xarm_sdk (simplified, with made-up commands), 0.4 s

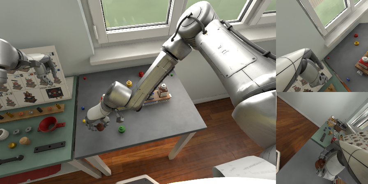R 438 95 55, 0 0 -100, 4 100 0, 27, tips 15 29 134, 25 73 135, 6 72 135, -11 45 61. L 598 242 250, 0 0 -100, -98 21 0, 13, tips 15 -30 134, 16 -71 135, 7 -47 80, -11 -44 71. Base. Head -13 51. Camera 130 -16 657, 61 -14 -78, -23 -97 0
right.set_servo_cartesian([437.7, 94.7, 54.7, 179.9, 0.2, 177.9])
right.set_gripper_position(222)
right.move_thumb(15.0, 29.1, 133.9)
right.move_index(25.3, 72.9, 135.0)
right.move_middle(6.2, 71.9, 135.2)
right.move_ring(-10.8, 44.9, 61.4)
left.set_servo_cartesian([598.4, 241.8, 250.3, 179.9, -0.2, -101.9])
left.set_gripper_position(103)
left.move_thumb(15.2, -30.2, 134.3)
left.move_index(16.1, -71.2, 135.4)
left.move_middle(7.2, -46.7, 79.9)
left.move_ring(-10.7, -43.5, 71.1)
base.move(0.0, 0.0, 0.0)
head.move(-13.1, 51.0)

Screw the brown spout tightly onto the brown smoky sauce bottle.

right.set_servo_cartesian([463.5, 28.9, 81.5, 179.8, -0.1, 222.9])
right.set_gripper_position(101)
right.move_thumb(16.0, 49.1, 127.9)
right.move_index(24.3, 62.9, 132.0)
right.move_middle(6.2, 61.9, 131.2)
right.move_ring(-10.8, 47.0, 60.4)
left.set_servo_cartesian([598.5, 241.9, 250.0, 179.9, -0.3, -101.9])
left.set_gripper_position(105)
left.move_thumb(15.3, -30.0, 134.3)
left.move_index(16.7, -70.5, 135.8)
left.move_middle(7.1, -46.6, 79.9)
left.move_ring(-10.7, -43.5, 70.4)
base.move(-0.1, -0.1, 0.0)
